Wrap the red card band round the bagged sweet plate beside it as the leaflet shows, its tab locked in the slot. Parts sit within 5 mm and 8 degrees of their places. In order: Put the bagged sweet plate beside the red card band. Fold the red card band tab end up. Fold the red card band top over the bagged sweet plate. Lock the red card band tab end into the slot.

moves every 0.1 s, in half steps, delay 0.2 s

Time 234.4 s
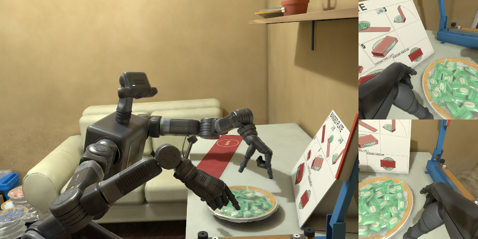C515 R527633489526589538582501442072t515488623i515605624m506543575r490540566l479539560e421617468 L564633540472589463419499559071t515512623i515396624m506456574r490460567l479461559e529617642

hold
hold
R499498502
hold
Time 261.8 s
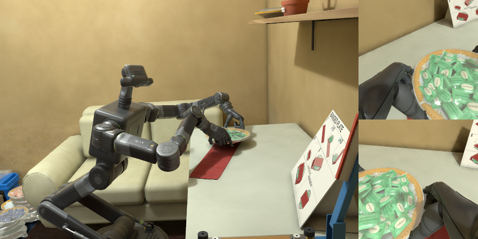C515 R545642666520589542590501456065t513491622i515598626m506543575r490540566l479539560e482625588 L567643711480588457410501543067t512511622i515401625m506456574r490460567l479461559e494625787

hold
R500494507i504498501
hold
hold
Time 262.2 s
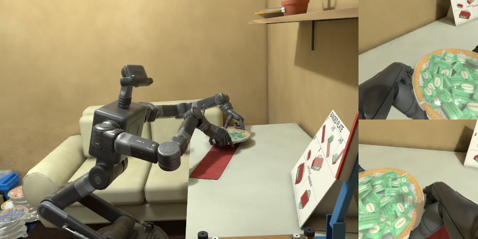C515 R546643667520588542590501456066t513491622i515599626m506543575r490540566l479539560e483626589 L568644713480588456409501542067t512511622i515401625m506456574r490460567l479461559e493625787

Ri504498501
Ri504498500
Ri504499500
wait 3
Ri503499501
hold
Ri503498501
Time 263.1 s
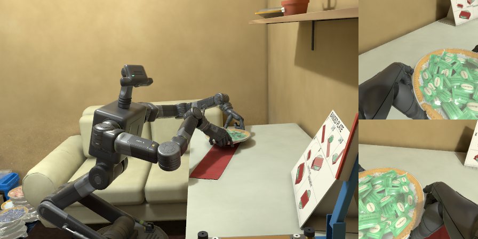C515 R546643667520588542590501456064t513491622i515598626m506543575r490540566l479539560e483626589 L568644713481588456409501542067t512511622i515400625m506456574r490460567l479461559e493625787

Ri504497501
hold
hold
hold
Ri503497501
hold
hold
hold
hold
hold
hold
hold
Ri503497501
hold
hold
Ri503496501
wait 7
R499502504 L492502487
R499508504i503496501 L491508484
R499510504 L491512484i503508502
R499506504 L492508487
R498502503 L492504490
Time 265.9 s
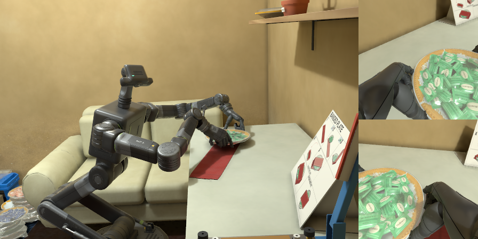C515 R546645667520588542590501456064t513491622i515596626m506543575r490540566l479539560e482627588 L568645713481588456409501542067t512511622i515400625m506456574r490460567l479461559e493626787

R496500502 L495504494
R495498497 L497502501
R492496490i503496501 L500502507
R488496482i502496501 L504498515
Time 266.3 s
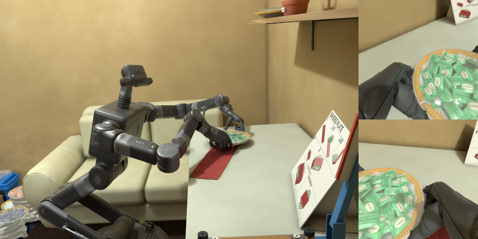C515 R545646666520588543590501456064t515491622i516596626m506543575r490540566l479539560e482628588 L568646713480588456410501543067t515511622i517401625m506456574r490460567l479461559e493626787

R486494478 L506494519i500504501
R490494483t499498501i498504500 L504492515t499501500i499496499
Rt497497501i497511498 Lt497503500i497489497
Rt497497500i497512497 Li497487497
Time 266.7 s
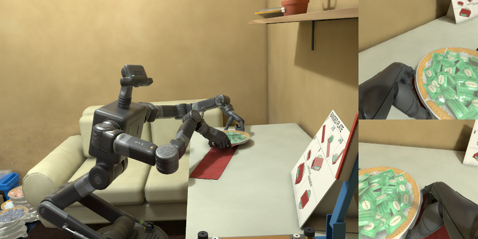C515 R544646663520588542590500456061t518492622i519592627m506543575r490540566l479539560e480628584 L569646716480588457410500543061t518509623i518408627m506456574r490460567l479461559e493626787

hold
Lt499501500
Rt500499500
R497498498
